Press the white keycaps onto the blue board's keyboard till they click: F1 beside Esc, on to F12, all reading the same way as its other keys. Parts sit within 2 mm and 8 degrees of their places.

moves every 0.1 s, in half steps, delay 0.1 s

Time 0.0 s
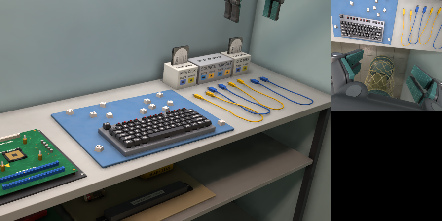C525 R562565541499600500589501545112e671458527

hold
B503500505
B509500518
R496502501 B517501535
B524501550
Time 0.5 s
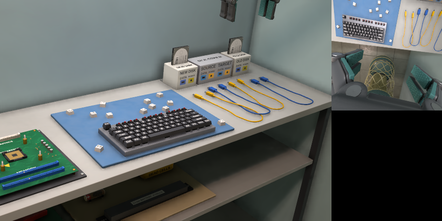C525 R554564539499600500586501550112e664458532

R493502500 B530502559
B533502564
B532502563
R499500498 B529502558
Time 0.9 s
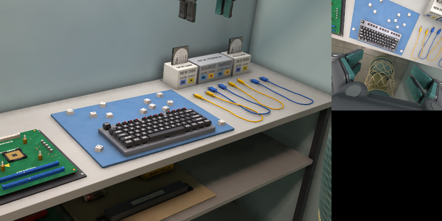C525 R525565532500600500576501565112e634458545

B524501548
B517501532
R504498500 B509500516
R507498502
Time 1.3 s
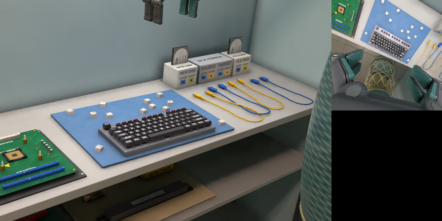C525 R510565526500600500568500573112e617458549

hold
hold
hold
hold
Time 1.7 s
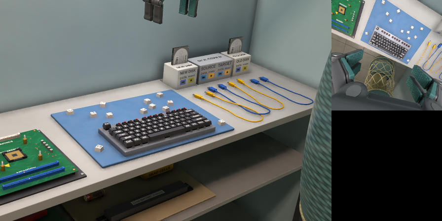C525 R510565526500600500568501573112e618458550

hold
R503510507500492500500
R506524517500482500500
R511546534499466498500
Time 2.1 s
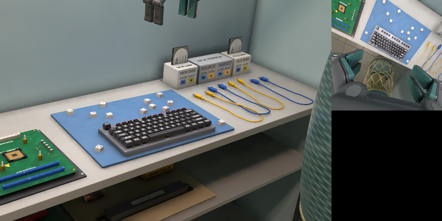C525 R511567527500600500563500577112e618460552

R519564551499452498500
R524578564499438496500e502562591
R524582570499430496500e505572599
R526586574499428498500e509574591
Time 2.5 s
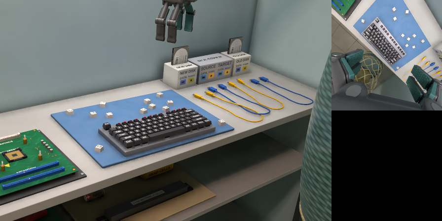C525 R515583540502600499524500597112e618472570

R525586572499428498500e509570580
R525584565501432497500e507568570
R523584560501440497500e506564560
R518576549501450497500e502554546
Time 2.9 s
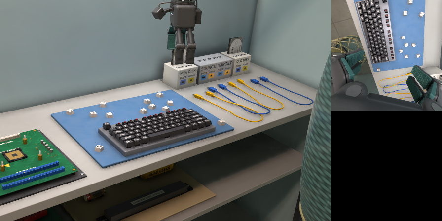C525 R521604557504600500469501595112e620487586

R514564537502460499500e500544534
R509546524502474499500e500528522
R506526515502486499500e498516511
R502510506502494499500
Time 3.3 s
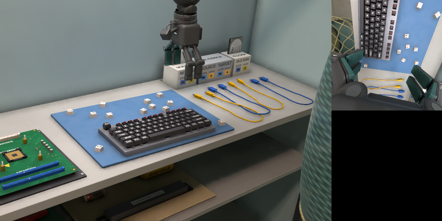C525 R523613562505600502453500588112e619495592

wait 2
R500498500
hold
R500500500
R506504498500500500460
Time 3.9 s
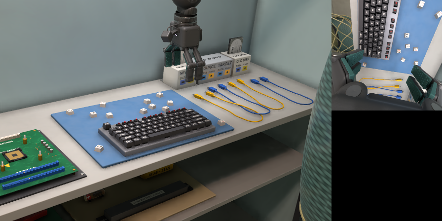C525 R523613562505600502453500588112e619495592

R520512497499500503460
R545528494499500503460
R576546491499498503460e546508519
R596560487499498503460e556514524
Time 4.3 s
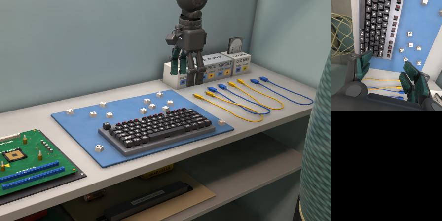C525 R533619561503600502452500588056e625495594

R606568486497500503465e559516525
R599566486497500503500e552518523
R583560488e538518520
R559546493498500501500
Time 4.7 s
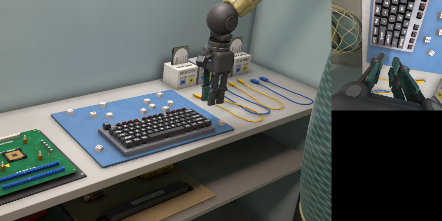C525 R554633558500600500452500588022e636499599

R537530495
R519516495
R507506497
hold
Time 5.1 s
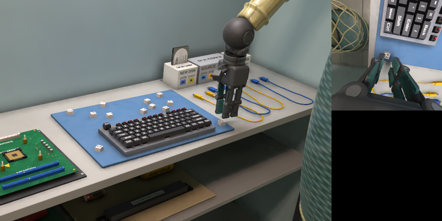C525 R559638557500600500452500588022e638501601

hold
R503512497
R505524496
R503526497
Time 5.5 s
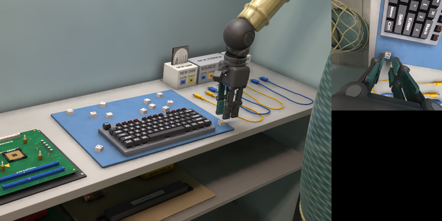C525 R560641557500600500452500588022e636502601

R499518498
R499508498
hold
R500500500
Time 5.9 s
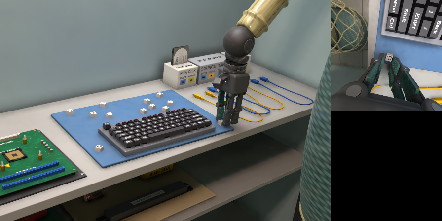C525 R560643557500600500452500588022e634502601

hold
R500500500500500500486
hold
hold
hold
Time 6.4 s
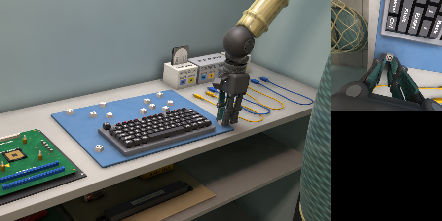C525 R560643557500600500452500588015e635503601

R499498498
R499488498
R499476498e519492499
R493462498e522488496
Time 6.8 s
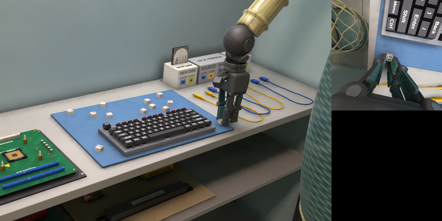C525 R560640556500600500452500588015e636502601

R481454494500498500500e511480489
R454458485e477480485
R425468477500496500500e444486483
R397480470500496500500e411496478
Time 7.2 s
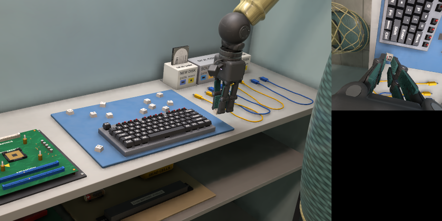C525 R547631553500600500450500587015e632498598

R380490466500494500500e392506474
R372498461500494500500e384514471
R369500460501494502500e387522468
R367500460501494502500e394526467
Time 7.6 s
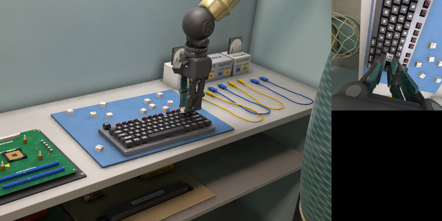C525 R523631546501600500447501585015e607501591

R370502461499494503500e397530464
R378504465e405530463
R390506469501496502500e416532465
R409508474501496502500e433530470
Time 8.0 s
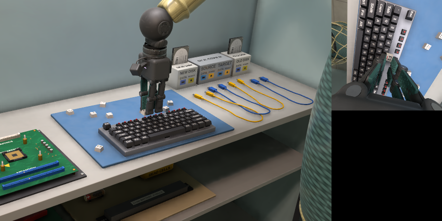C525 R494631537502600500443501582015e586508583

R428512480e448526475
R453508488500498504500
R472506494
R489502498
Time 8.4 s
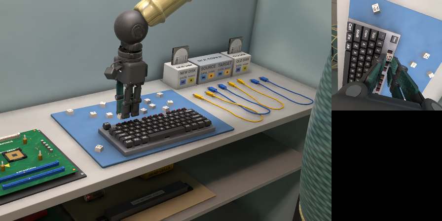C525 R485633535500600500442500582015e578512579

hold
R500500500
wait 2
R500506500
R501514497
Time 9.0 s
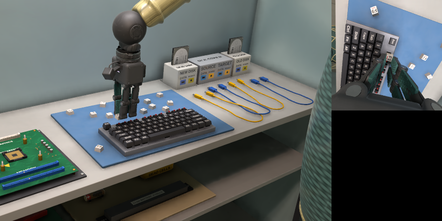C525 R485634534500600500442500582015e577512579

R501518497
R500518500
R500518500
R500518500
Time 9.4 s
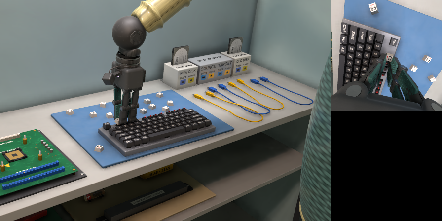C525 R485637534500600500442500582015e575514579

R500518500
R500524500e491518504
R500526500
hold
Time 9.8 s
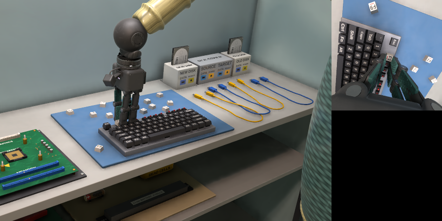C525 R485638534498600499442500582015e576515580

hold
R500512500
R500500500
R502498499
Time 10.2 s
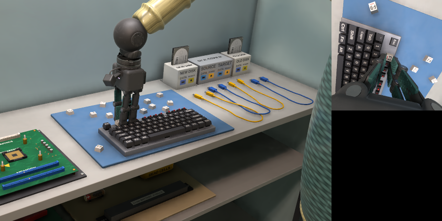C525 R485638534499600499442500582015e576514579

R502498499
hold
hold
R500500500
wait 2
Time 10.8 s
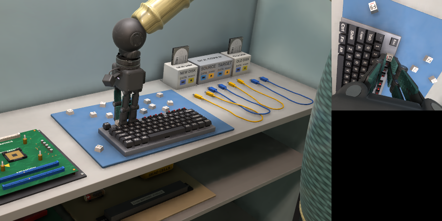C525 R485638534500600499442500581015e576514579

hold
R500500500500500500510
R500500500500500500507
hold
hold
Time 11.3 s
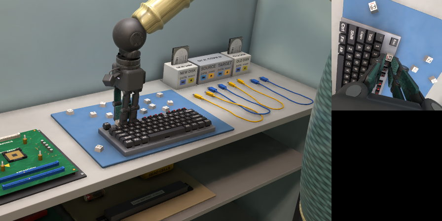C525 R485638534500600499442500581022e576514579

R500498500
R500494500502502499500
R497488503502510499500
R489482506500524500500
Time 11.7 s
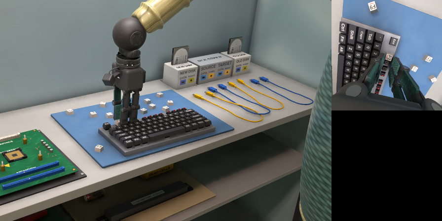C525 R485636535500600500447500585022e576513578

R481478512500542500500
R473480519500562500500e490484480
R465484522500578500500e484486476
R462492523500586500500e477486468
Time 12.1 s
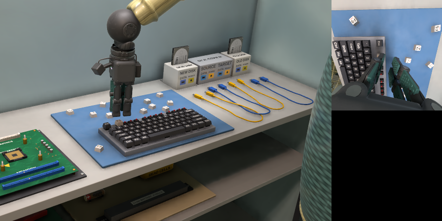C525 R478632539500600500494500600022e574509574

R460498526500590500500e473486463
R460502526500592500500e471490462
R460506526500590500500e469496463
R464514522502582499500e467502463
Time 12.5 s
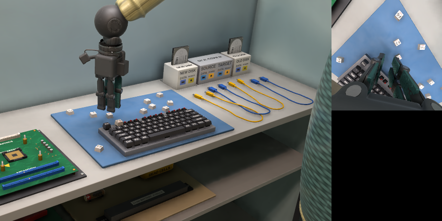C525 R471633544500600499551501586022e568507566

R468520518502572499500e468506467
R474522516501558502500e475506473
R482518513501544502500e480508480
R488512509501530502500e486506486
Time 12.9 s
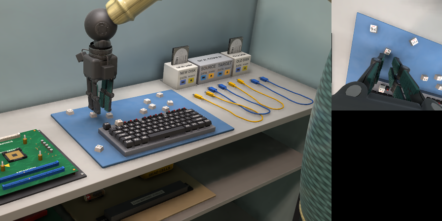C525 R465637548500600499585500553022e562509561

R493506505500516500500e493502492
R496502501500506500500e497500497
Re499500498
hold
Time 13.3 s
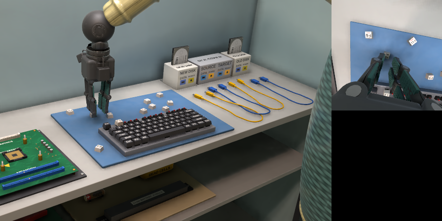C525 R464638548500600499588500548022e560510559

hold
hold
R496512495
R492524495500502500500
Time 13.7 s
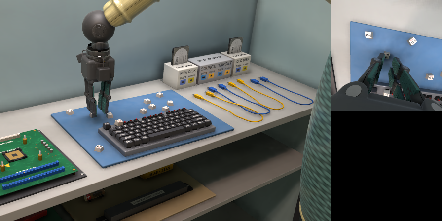C525 R463639548500600499587500548022e560510559

R493528494
R497520499
R500510500
hold
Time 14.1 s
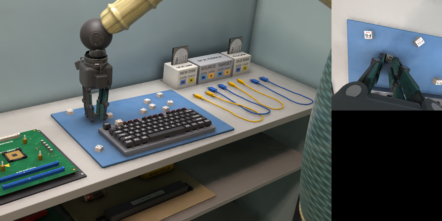C525 R463643547500600499588500548022e558513558

hold
hold
R500498500500500500486
hold
hold
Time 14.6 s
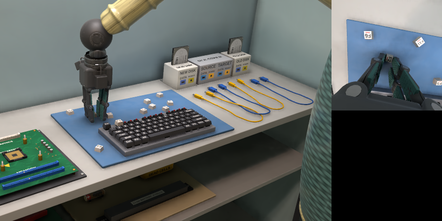C525 R462643547500600499588500548016e558513558

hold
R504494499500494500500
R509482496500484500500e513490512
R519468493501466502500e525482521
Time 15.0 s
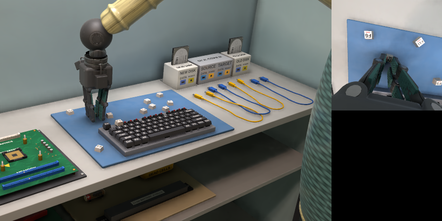C525 R463642547500600499586500551015e559512559

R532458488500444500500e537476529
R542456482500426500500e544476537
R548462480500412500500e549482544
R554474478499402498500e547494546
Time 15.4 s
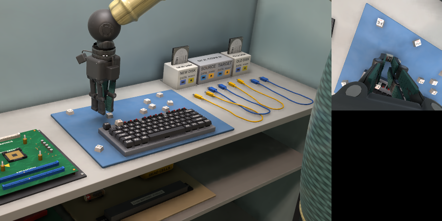C525 R470634544499600500555500584016e568507567

R554486478499400498500e544506548
R550496479499404498500e538510545
R549504482499412498500e531516542
R540508483499424498500e526516535
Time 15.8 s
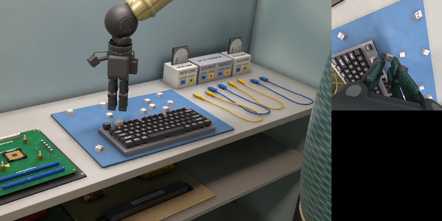C525 R482631540500600500485500599015e577508576

R533510485500438500500e519516527
R524510489500454500500
R514508492500472500500
R509504496499484498500
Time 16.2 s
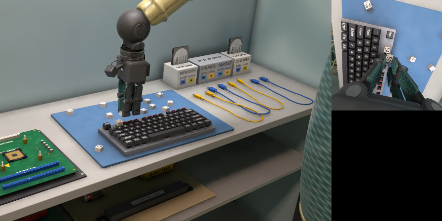C525 R488633537500600500446500584015e580511581

hold
hold
hold
hold
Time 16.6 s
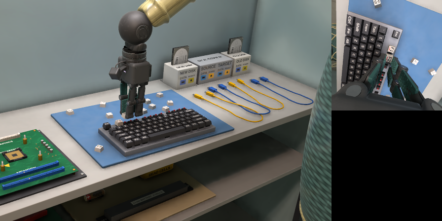C525 R489633537500600500442500581015e580511581

hold
R498506501
R498512501
R497518499
R500518500501500502500
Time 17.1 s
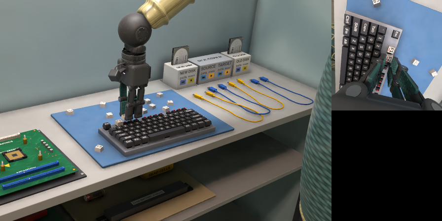C525 R489636537500600500442501581015e579512581

R500518500
R500518500
R500518500
R500522500e495516504
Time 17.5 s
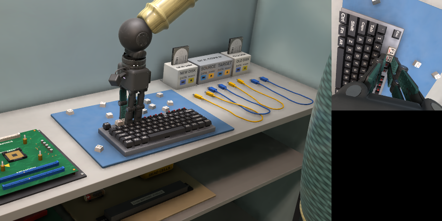C525 R489638537499600500442499581015e578513581

R500512500
R500500500
R500498500
hold
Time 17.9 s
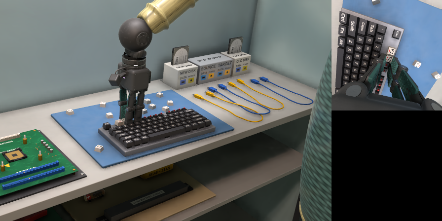C525 R489638537500600500442500581015e579513581

R500498500
hold
hold
hold
R500498500500500500510
